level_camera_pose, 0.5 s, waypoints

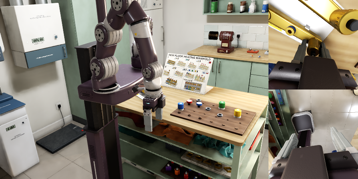R 53 490 856, 0 100 0, -48 0 -88, 94. L 81 663 1697, 0 100 1, 78 0 -63, 37. Base. Camera 759, -2 37 93, 100 6 0
R513622464500600500452500412094 L520666674500600501578500437037 B500500500

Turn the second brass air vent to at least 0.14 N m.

L520666674500600501595500533037
